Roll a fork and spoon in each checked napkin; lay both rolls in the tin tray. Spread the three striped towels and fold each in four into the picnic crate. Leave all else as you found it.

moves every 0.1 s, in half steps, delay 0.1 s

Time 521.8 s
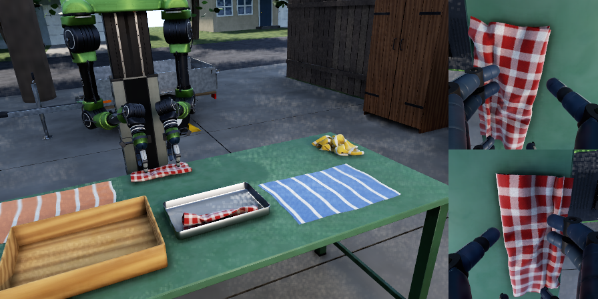C522 R403643584500600500462500593057t500462645i512537647m488536646e332607654 L435643594500600500538500407057t500538646i512464647m488463647e440607694

R503506501500502500500 L501506502501500502500t500501500i500499500
R507514502 L501514502503500501500m500499500
R511524500500504500500 L503524501
R513530500500506500500 L504528499504500501500i500499500
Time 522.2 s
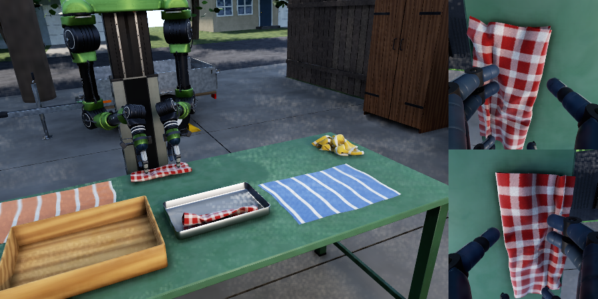C522 R403644584500600500463500593057t500462645i512537647m488536646e332607654 L436644595499600501538501407058t500538646i512463647m488463647e440607694

R511530500 L504528499
R506526500 L502526499
R503522501 L501522502
R499518503 L499520503
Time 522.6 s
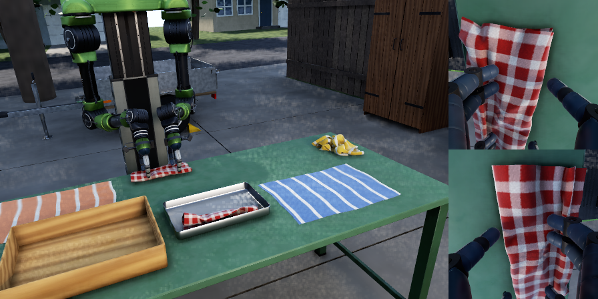C522 R405649583500600500465500594057t500462645i512537647m488536646e333607654 L436649594499600503538503408059t500538646i512463647m488463647e439607693

R499518503 L499518503
R499516503 L499516503
R501514502 L501514502
R499510503 L501512502
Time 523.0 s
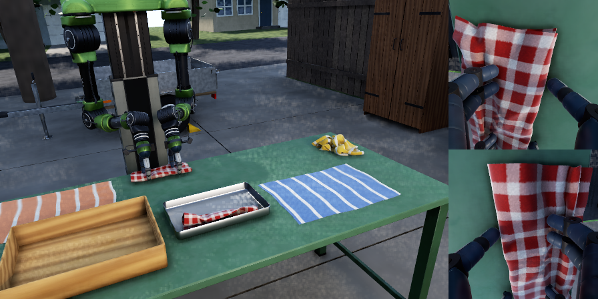C522 R405652583500600500465500594057t500462645i512537647m488536646e333607654 L436652594499600503538503408059t500538646i512463647m488463647e440607694

hold
R498502501 L498504501
hold
R500500500 L498500501
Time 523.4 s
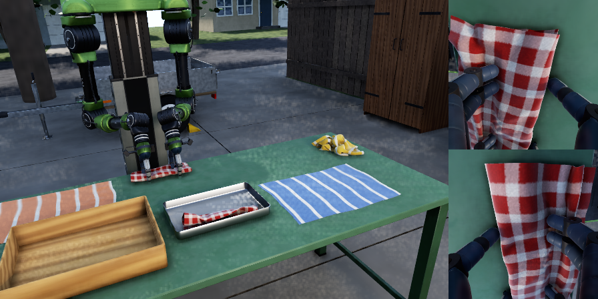C522 R405653583500600500465500594057t500462645i512537647m488536646e332607654 L436653594499600503538503408059t500538646i512463647m488463647e440607694

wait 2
Rt500502500i500498500m500498500 Lt500497500i500502500m500502500
Rt500506499i500495499m500496499 Lt500494499i500505499m500505499
Rt500509498i500493499m500493499 Lt500498500i500502500m500502500
Rt500509498i500493499m500493499 Lt500501500
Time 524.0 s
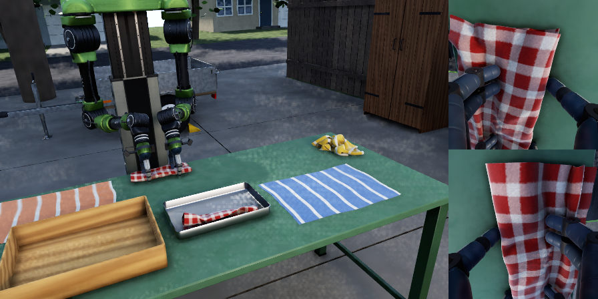C522 R405653583500600500465500594051t500466645i512534646m488534646e332607654 L436653594499600503538503408052t500535645i512465646m488465646e440607694

Rt500508499i500493499m500493499 Lt500498500i500501500m500501500
Rt500504500i500496500m500496500 Lt500494499i500504500m500504500
Rt500501501 Lt500491498i500506499m500507499
Ri500499501m500499501 Lt500493499
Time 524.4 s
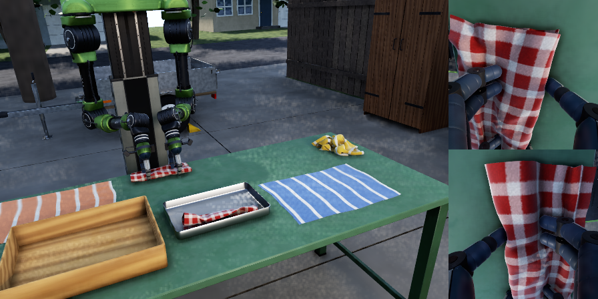C522 R405653583500600500465500594036t500474644i512527645m488527645e332607654 L436653594499600503538503408048t500532645i512467646m488467647e440607694

Lt500494499i500505499m500505499
Rt500498501i500501501m500501501 Lt500497500i500503500m500503500
Rt500496501i500503500m500503500
Rt500495501i500503500m500503500 Lt500500501
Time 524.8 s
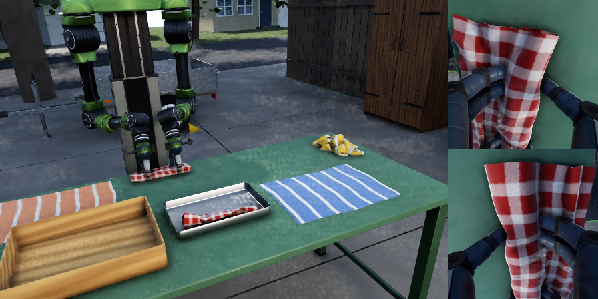C522 R405653583500600500465500594038t500473645i512527647m488527646e332607654 L436653594499600503538503408037t500526644i512472646m488471646e440607694

Ri500503500
Li500500501
Rt500503500i500498500m500499500 Lt500501500
R499500503t500507499i500495500m500496500 Lt500502500i500499500m500499500
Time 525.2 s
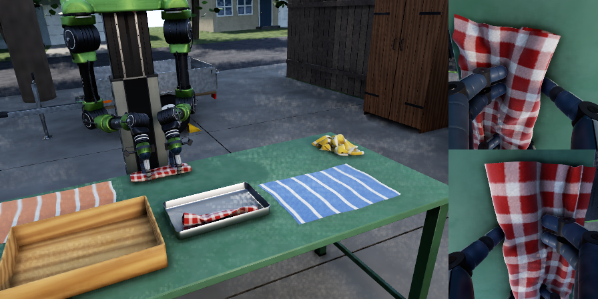C522 R405653583500600500465500594044t500469646i512530646m488530646e332607654 L436653594499600503538503408037t500527645i512472646m488472646e440607694

Rt500510498i500493499m500493499 Lt500503500i500499500
Rt500509498i500493499m500493499 Lt500503500i500498500m500498500
Rt500507498i500493499m500493499 Lt500498500i500502500m500501500
Rt500504500i500496500m500496500 Lt500494499i500504500m500504500
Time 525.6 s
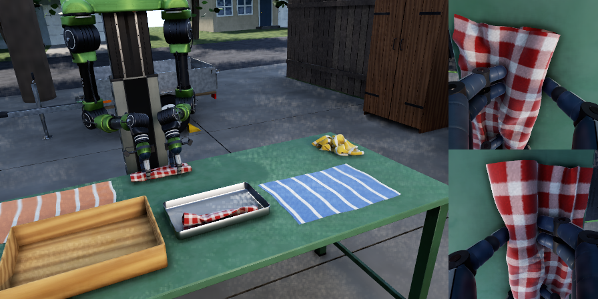C522 R405653583500600500465500594029t500478644i512524646m488524646e332607654 L436653594499600503538503408041t500530645i512471646m488471646e440607694

Rt500501500m500498500 Lt500490498i500507499m500507499
Rt500500501
Ri500499500 Lt500492499i500505499m500507499
Rt500498501m500501501 Lt500493499i500506499
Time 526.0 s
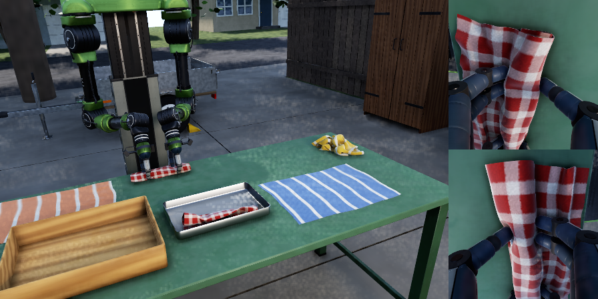C522 R405653583500600500465500594026t500479644i512522646m488522646e332607654 L436653594499600503538503408035t500525644i512475646m488472646e440607694

Rt500499501 Lm500508499
Rt500503500i500496499m500498500 Lt500493498
Rt500506498i500494498m500494498
Rt500507498i500493498m500494498 Lt500492498
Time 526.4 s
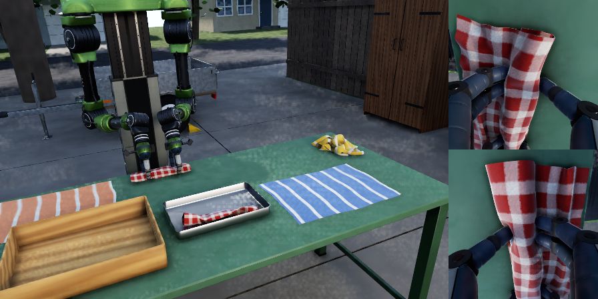C522 R405653583500600500465500594026t500479645i512522646m488522646e332607654 L436653594499600503538503408034t500525645i512475646m488472647e440607694

Lm500508498
Rm500495499 Lm500508498
Li500506498
hold
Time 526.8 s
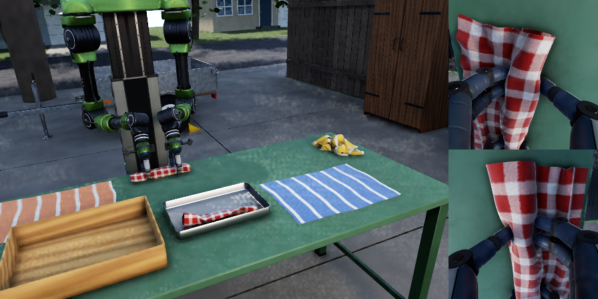C522 R405653583500600500465500594023t500480644i512522646m488520645e332607654 L436653594499600503538503408032t500524645i512476646m488473647e440607694

Ri500494499 Li500505499m500508498
Rt500503500i500497500m500500501 Lt500495499i500504500m500507499
Lt500495499m500507499
Rm500499500
Ri500497500 Lt500494499i500503500m500507499
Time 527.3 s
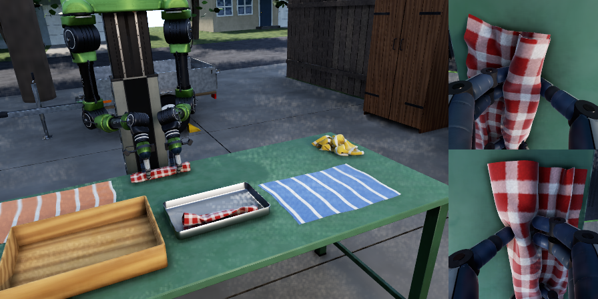C522 R405653583500600500465500594021t500481645i512519646m488519646e332607654 L436653594499600503538503408024t500520644i512481645m488476646e440607694

Rt500504499m500498500
hold
Lt500493498i500503499m500508498
hold
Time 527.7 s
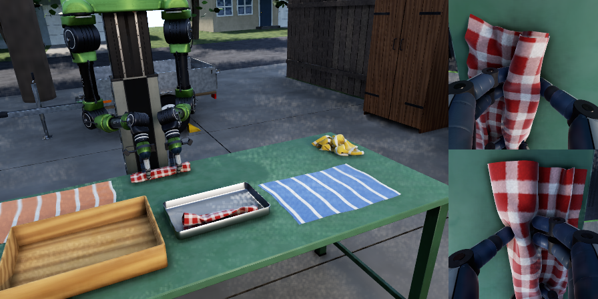C522 R405653583500600500465500594021t500481645i512519646m488518646e332607654 L436653594499600503538503408023t500520645i512482646m488477646e440607694

Ri500496499
Li500503499
hold
hold
hold
hold
L498502501
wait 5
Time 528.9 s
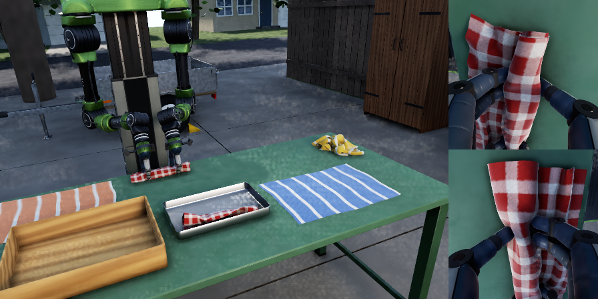C522 R405652583500600500465500594021t500480645i512519646m488518646e332607654 L436653594499600503538503408022t500519644i512482645m488477646e440607694

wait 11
L498498501
R499504503
R499500503 L498494501
R499496503 L498490501
R497492503 L498488501
R497490503t500504499 L499486503m500508499
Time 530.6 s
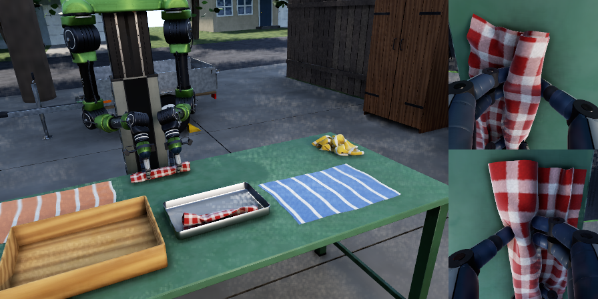C522 R405652583500600500465500594020t500481645i512518646m488518646e333607654 L436653594499600503538503408020t500518644i512483645m488478646e440607694

R499486503m500499499 L501484502t500496499i500502500
R499484503 L501482502t500496499i500502500
R501480502t500504499i500496499m500498499 L500480500i500502500m500506498
R501480502 L500478500t500497500i500503500m500505499
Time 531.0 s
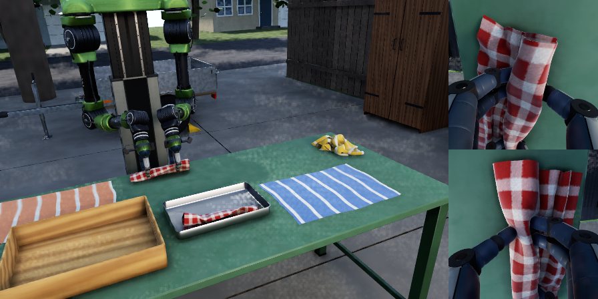C522 R405650583500600500465500594015t500484644i512516645m488516645e333607654 L436651594499600502538503407013t500514643i512486645m488483646e440607694

R500478500t500500501i500500501m500500501 L499478503t500497500
R498478501t500499501 L499478503m500504499
R498478501i500500501m500500501 L499478503t500497499i500502500m500505499
R499482503t500501500i500498500m500499500 L501480502t500497499i500502500
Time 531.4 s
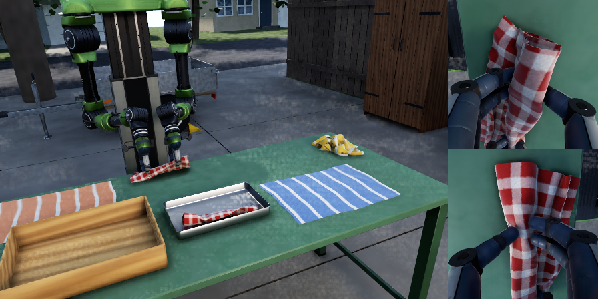C522 R405647583500600500465500594013t500485644i512515646m488516646e333607653 L436647594499600502538503407008t500512643i512488645m488485645e439607693

R501488502t500502499i500497499m500498499 Lt500497499i500502500
Rt500501501i500498500m500498500 Li500502500m500505499
Rt500502501i500497501m500497501 Lt500497500
Ri500497501 L498498501i500502500m500504499
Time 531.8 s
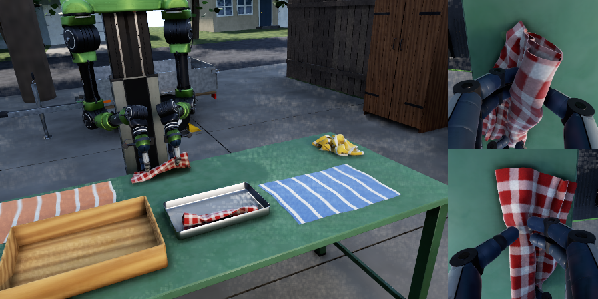C522 R405645583500600500465500594010t500486644i512513646m488515645e333607653 L436645594499600503538503407004t500510643i512490645m488487645e439607693

Rt500504501i500496501m500496501 Lt500497500
Rt500504500i500495500m500495500 Lt500497499i500502499m500504499
Rt500505500i500494500m500495500 Li500502499m500504499
Rt500505500i500495500m500494500 Lt500497499i500502500
